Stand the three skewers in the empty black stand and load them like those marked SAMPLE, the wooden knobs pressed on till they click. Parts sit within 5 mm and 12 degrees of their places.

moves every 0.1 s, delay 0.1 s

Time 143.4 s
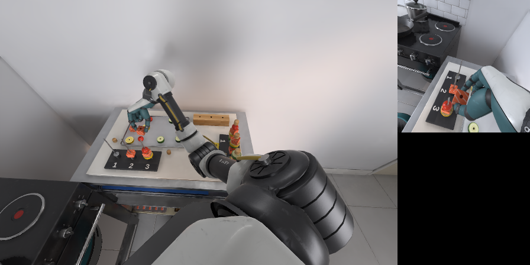C550 R438615355494592461401500515016t515523625i515564625m506544566r490541560l478540554e505612316 E457550

R495502479500495500500
R494505477500494500500
R495507484500496500500
R498508492500497500500
R499510496
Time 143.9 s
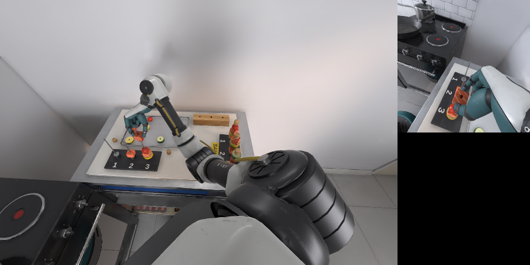C550 R437617349496592461400500509016t515523625i515564625m506544566r490541560l478540554e502614312 E457550

R500511498
R500514499
R500523499
R500532498
R500532498
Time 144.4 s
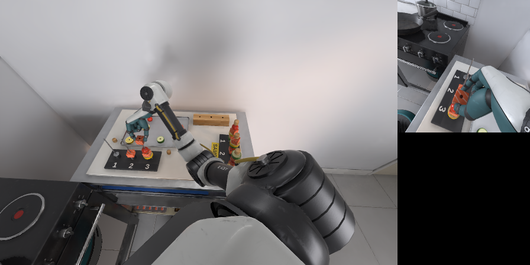C550 R436624348497592460400499508016t515523625i515564625m506544566r490541560l478540554e503616310 E457550

R500522499
R500511499
hold
hold
hold
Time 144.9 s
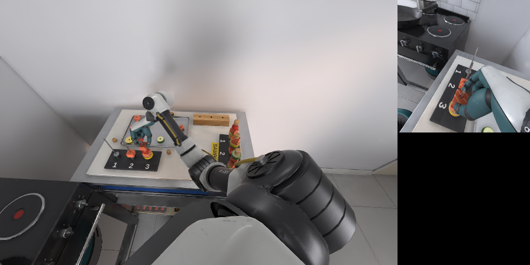C550 R437634348497592460400500508016t515523625i515564625m506544566r490541560l478540554e505618307 E457550

R500497499t500505499i500496499l500500499
R500495499t500502500i500499500l500500499
R500494499t500499500i500501500l500500501
R500493500t500497500i500503500l500500501
R503488505t500495500i500505500
R508481513500499500500t500485500i500518500m500500502r500500502l500500502
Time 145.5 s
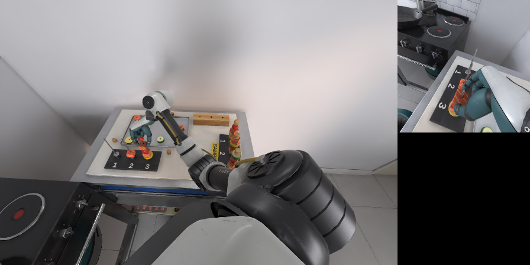C550 R437632348497592460400500508019t515521625i515567625m506544566r490541559l478540554e505618307 E457550

R518480526499497500500t500484500i500521500m500501504r500498503
R528484538498496500500m500500506r501498503
R537490543497497500500t500496499m500499505r500499503l501500502
R543495542497498500500r500500502
R548500537m500500502r500500502
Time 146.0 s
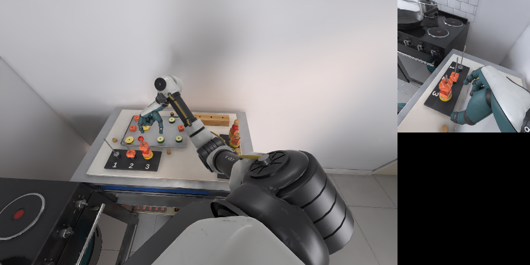C550 R448626363498591458400500503045t515505624i515588625m506543573r490539563l478540557e512611320 E457550

R550502533499499500500r500500502l500500501
R552505529499501500500
R554507525r500501501
R557510521500503500500l500499501
R558511516501504500500
